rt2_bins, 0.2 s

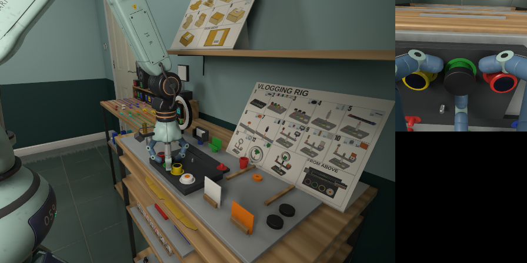R 383 83 857, 0 -2 -100, 17 98 -2, 47, tips 0 -32 133, 28 16 132, -27 16 132. Base. Camera 281 -512 1195, 30 89 -35, 95 -32 1

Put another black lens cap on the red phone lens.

0 128 128 140 128 128 127 170 128 128 128 127 128 129 128 128 128 128 128 128
